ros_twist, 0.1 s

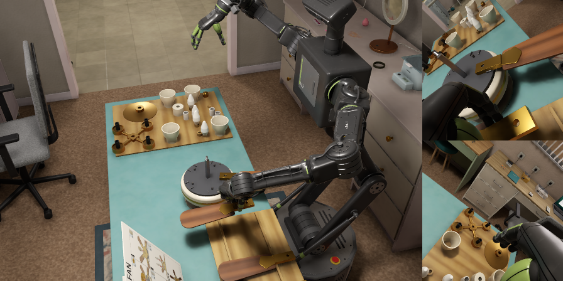R 407 -274 432, 0 0 -100, 100 0 0, 96, tips 15 -12 123, 21 106 124, 4 106 125, -13 107 122, -28 104 102. L 454 329 132, -4 0 -100, -10 99 0, 23, tips 15 -26 124, 25 -64 125, 8 -65 125, -10 -40 59, -20 -38 54. Base. Camera 722 1291 1220, -15 -76 -63, -98 22 -4

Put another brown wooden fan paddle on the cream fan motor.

right_twist: {linear: {x: 0.000, y: 0.000, z: 0.000}, angular: {x: 0.00, y: 0.00, z: 0.00}}
right_gripper: {position: 0.096}
right_thumb: {thumb_x: 0.000, thumb_y: 0.000, thumb_z: 0.000}
right_index: {index_x: 0.000, index_y: 0.000, index_z: 0.000}
right_middle: {middle_x: 0.000, middle_y: 0.000, middle_z: 0.000}
right_ring: {ring_x: 0.000, ring_y: 0.000, ring_z: 0.000}
right_little: {little_x: 0.000, little_y: 0.000, little_z: 0.000}
left_twist: {linear: {x: 0.163, y: -0.164, z: 0.012}, angular: {x: 0.00, y: -0.05, z: 0.33}}
left_gripper: {position: 0.009}
left_thumb: {thumb_x: 0.000, thumb_y: 0.000, thumb_z: 0.000}
left_index: {index_x: 0.000, index_y: 0.000, index_z: 0.000}
left_middle: {middle_x: 0.000, middle_y: 0.000, middle_z: 0.000}
left_ring: {ring_x: 0.000, ring_y: 0.000, ring_z: 0.000}
left_little: {little_x: 0.000, little_y: 0.000, little_z: 0.000}
cmd_vel: {linear: {x: 0.000, y: 0.000}, angular: {z: 0.00}}
